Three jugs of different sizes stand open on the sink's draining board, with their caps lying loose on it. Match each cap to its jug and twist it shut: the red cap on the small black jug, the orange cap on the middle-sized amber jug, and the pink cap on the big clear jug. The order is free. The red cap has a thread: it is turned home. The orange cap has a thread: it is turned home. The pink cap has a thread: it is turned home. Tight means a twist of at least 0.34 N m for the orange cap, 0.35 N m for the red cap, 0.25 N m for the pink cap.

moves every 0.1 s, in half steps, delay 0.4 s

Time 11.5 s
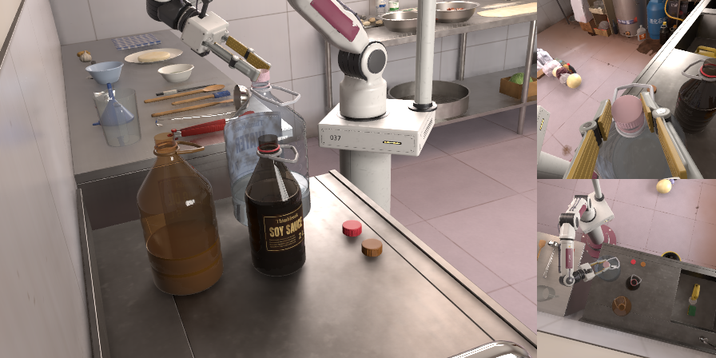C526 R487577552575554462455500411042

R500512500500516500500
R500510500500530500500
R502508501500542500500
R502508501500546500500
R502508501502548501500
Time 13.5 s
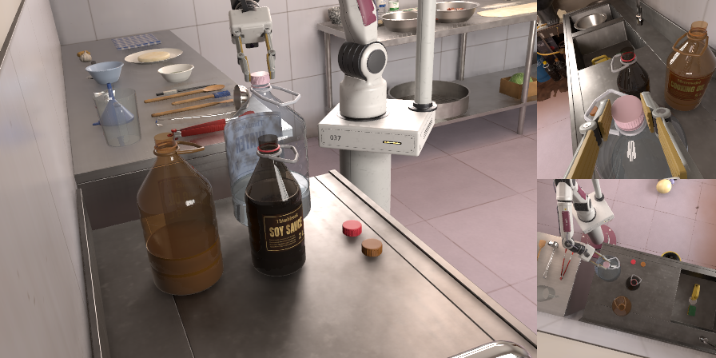C526 R488579553507553415400500492042

R504508501501546498500
R504508501501546498500
R504508501501548498500
R504508501501548498500
R504506501501546498500
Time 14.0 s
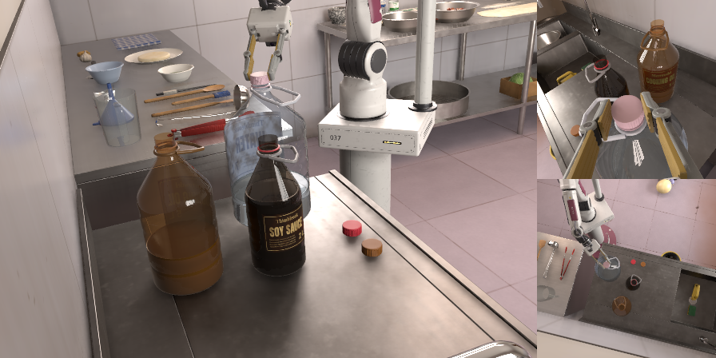C526 R489579553477553418404500527042

R504508501501546498500
R504508501501548498500
R504508501501548498500
R504508501502548497500
R504508501502548497500
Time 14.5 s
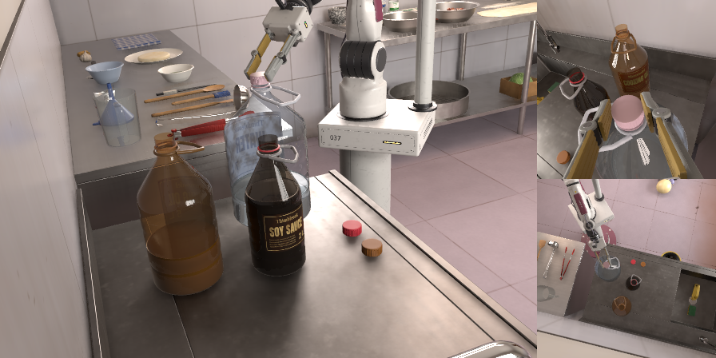C526 R489579552451553431419500558042

R506508499502548497500
R506508499502548497500
R506508499502548497500
R507506500499546497500
R506504502499534497500
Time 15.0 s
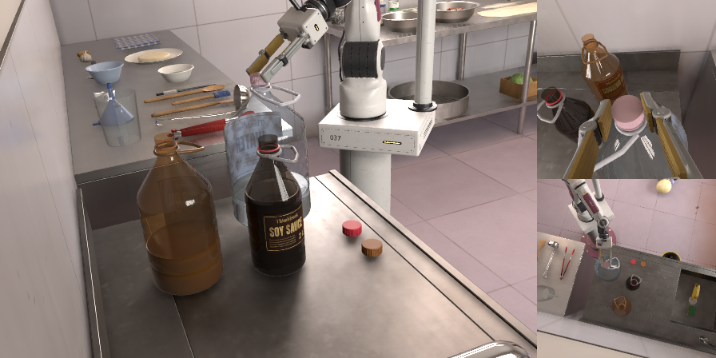C526 R489579552430553452444500583042

R504500501499518497517
hold
hold
hold
hold
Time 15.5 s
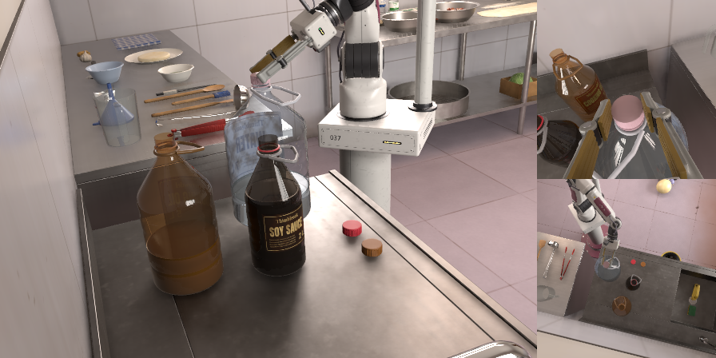C526 R490579552419553475471500596042

hold
hold
hold
R502498501501500498500
R500500500
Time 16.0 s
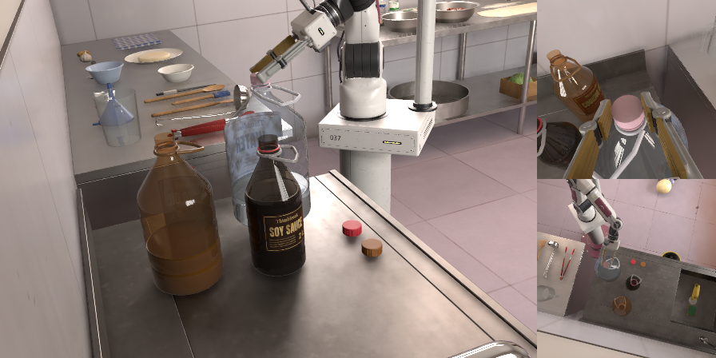C526 R490579552419553477472500596042

hold
hold
hold
R498502499500484500500
R497502498500468500500
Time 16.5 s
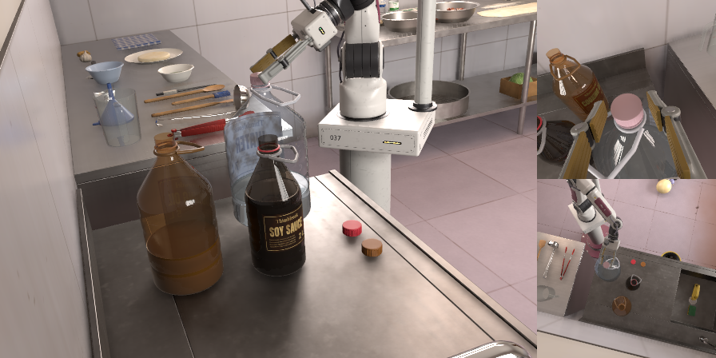C526 R490579552419554477472500596059

R496502502500454500500
R497502501500450500500
R498500503500450500500
R499500502500450500500
R501500503498450499500
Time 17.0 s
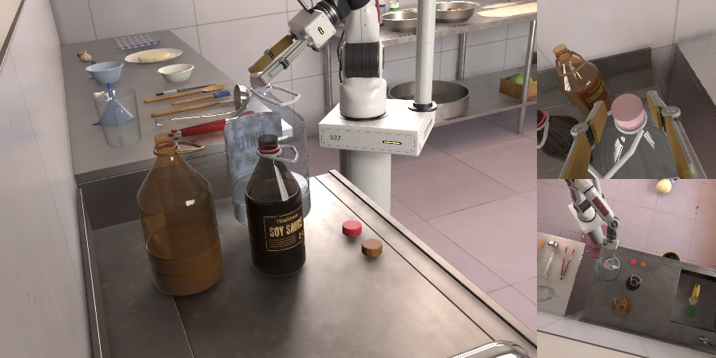C526 R490579552422554469462500593059

R501502503497450501500
R501500503497450501500
R499500502500450500500
R499500502500450500500
R499500502500450500500
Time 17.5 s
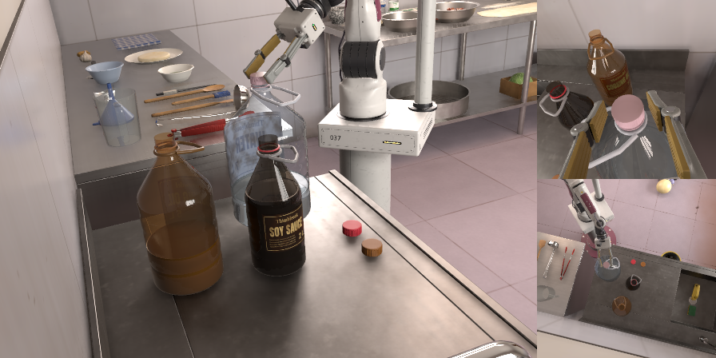C526 R489580552438554443432500573059

R497500501500452500500
R497500501501452498500
R497502501503450499500
R499500502501450498500
R497500501500450500500
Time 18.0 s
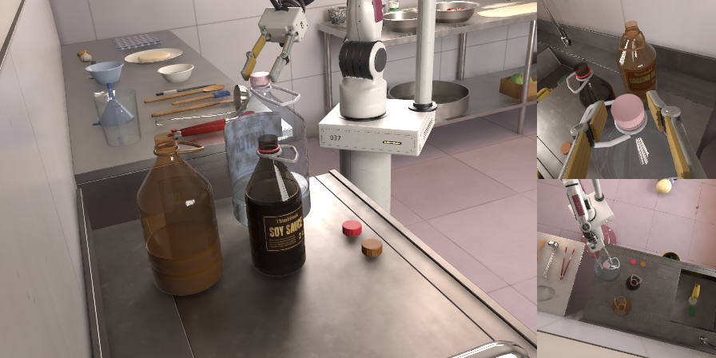C526 R489580553463553424410500544059

R497500501500450500500
R497500501500450500500
R498500499500450500500
R498500499500450500500
R498500499500450500500
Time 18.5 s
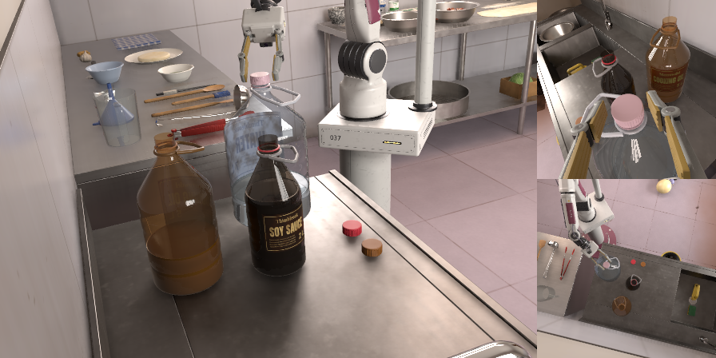C526 R488580553492554416400500509059

R497502501501450498500
R497502501499452497500
R497500498498452499500
R497500498498452499500
R497500498500450500500
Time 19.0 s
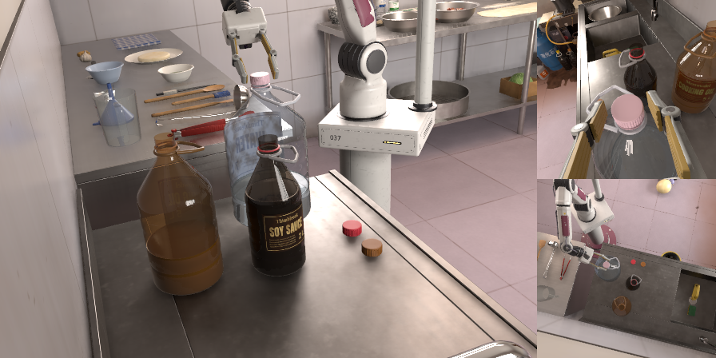C526 R488579553522555419404499473059

R497502498500450500500
R499500497500450500500
R499500497498450499500
R499500497498450499500
R498502496498450499500
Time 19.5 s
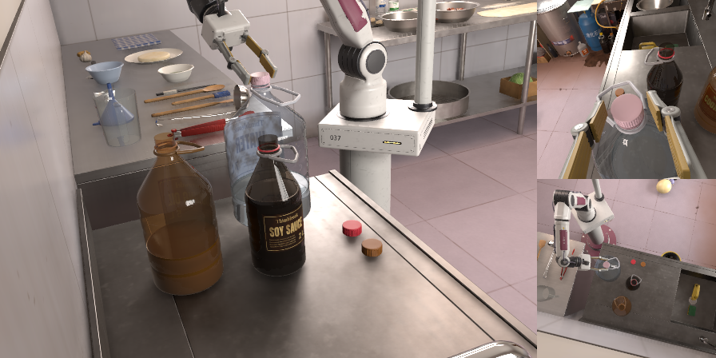C526 R487580553550555433420500441059

R499502497500452500500
R499502497500454500500
R501500498501468498500
R498500499501482498500
R500500500
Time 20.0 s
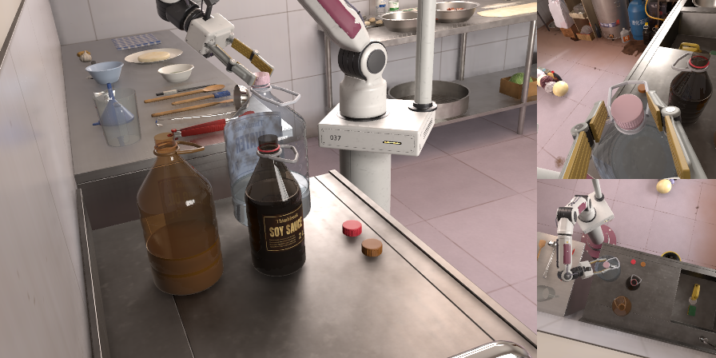C526 R487580552571554455446500416059

R500500500498500499470
hold
R500500500
R500500500500500500500
hold
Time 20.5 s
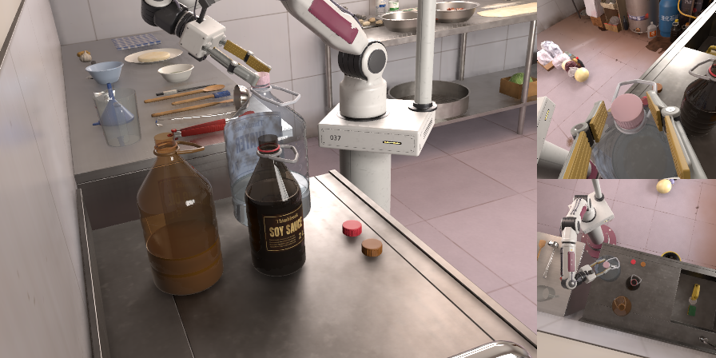C526 R487580552578555469463500407059

R500500500
hold
hold
R500504500500516500500
R502506501500532500500
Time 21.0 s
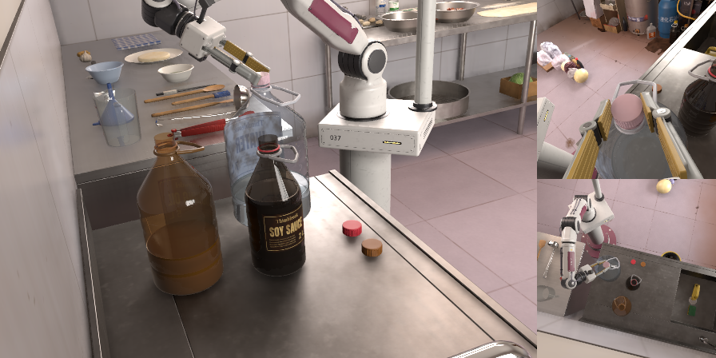C526 R487580552578554468462500407042

R502508501500544500500
R502508501502548501500
R502508501502548501500
R502508501502548501500
R502508501502548501500
R502508501502548501500
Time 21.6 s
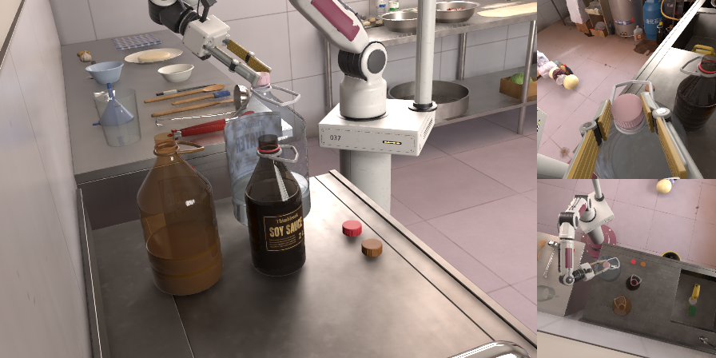C526 R487580552573554457449500414042

R502508501502548501500
R502508501502548501500
R502508501503548499500
R503508499503548499500
R503508499503548499500
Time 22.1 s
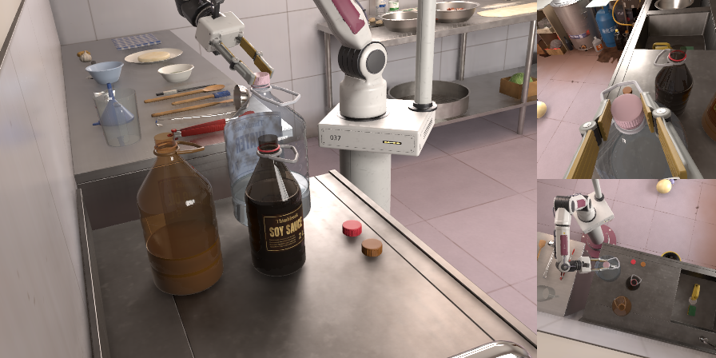C526 R487580552554554435423500436042

R503508499502548501500
R503508499500548500500
R503508499500548500500
R503508499503548499500
R503508499503548499500
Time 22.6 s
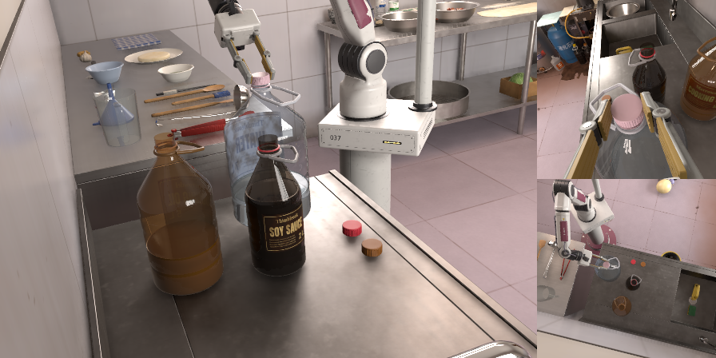C526 R488580553528554420406500467042

R503508499503548499500
R504508498501548498500
R504508498501548498500
R504508498501548498500
R504510498501548498500
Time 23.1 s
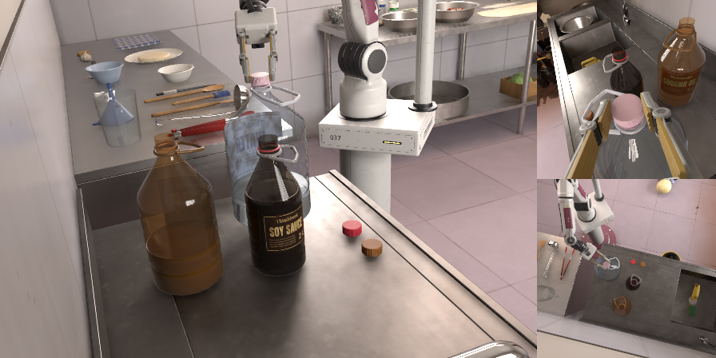C526 R488580553498554416400500502042

R504510498501548498500
R502512497501546498500
R502512497501546498500
R502512497501546498500
R502514497501546498500
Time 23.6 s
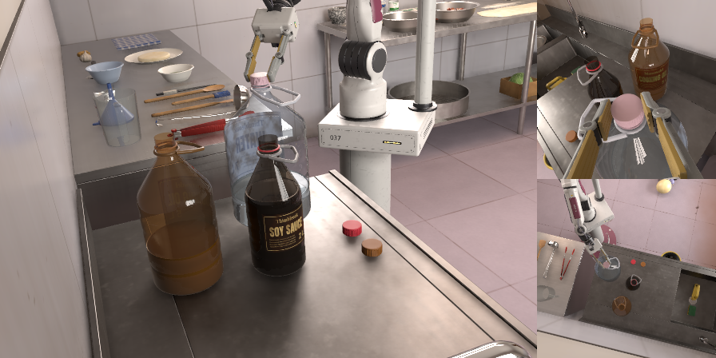C526 R489580553469554422407500537042

R502514497501546498500
R502516497501546498500
R502516497501548498500
R501516496501548498500
R501516496501546498500
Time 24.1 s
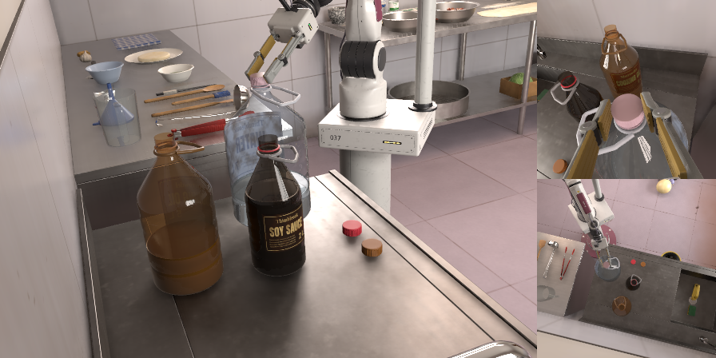C526 R489580552444554437425500567042

R501516496499542497500
R499516497499536497500
R499516497499530497500
R499516497499522497500
R499516497499518497500
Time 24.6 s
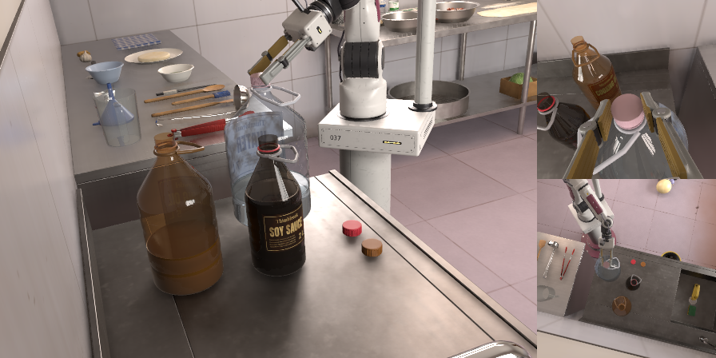C526 R490580552426553460452500588042

hold
hold
hold
hold
R497508501
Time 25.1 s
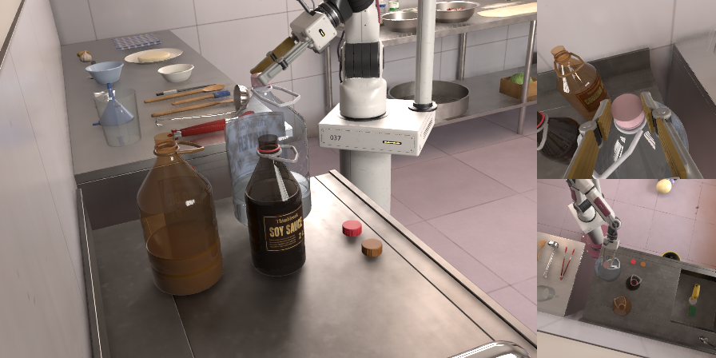C526 R490580551420553473469500595042

R497502501501506498530
R497500501
hold
hold
hold
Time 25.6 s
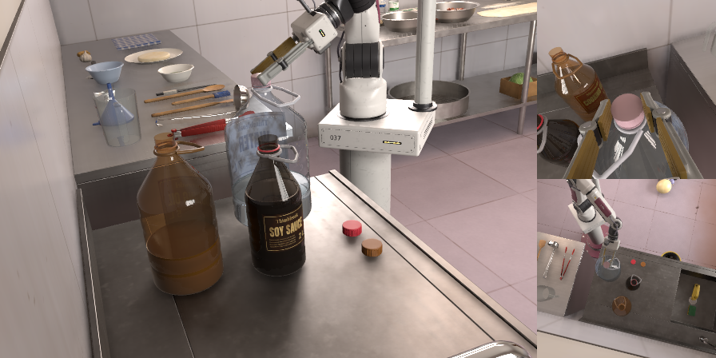C526 R490580551419553475470500596042

hold
hold
hold
hold
hold
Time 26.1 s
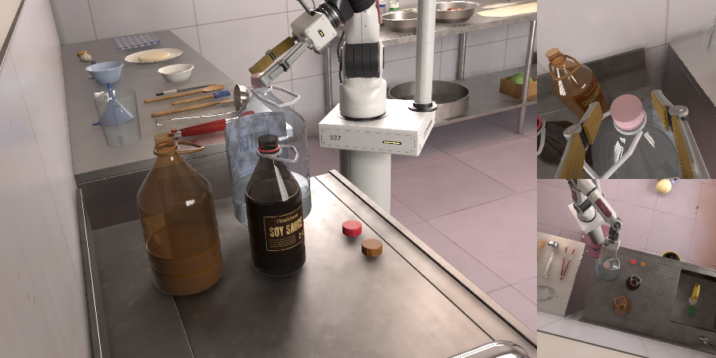C526 R490580551419554477473500596072

R499500502
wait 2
R515474503499494502500
R534448503498486503500
R564424495497478505500
R584426479497474505500
R602450455496472502500
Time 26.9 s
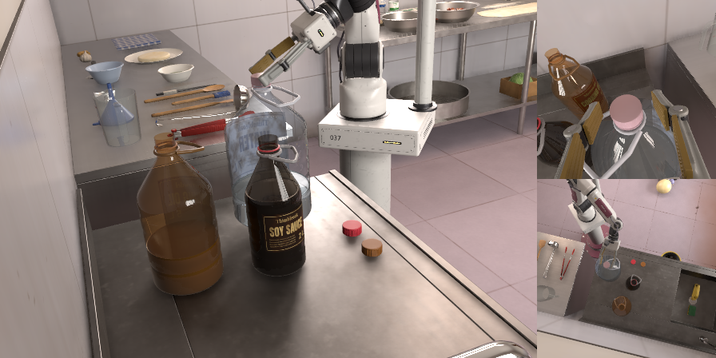C526 R490580552419554477473500596072

R608482435496474499500
R603520422498478496500
R594548416499482497500
R583572419502486497500
R575586420502490497500
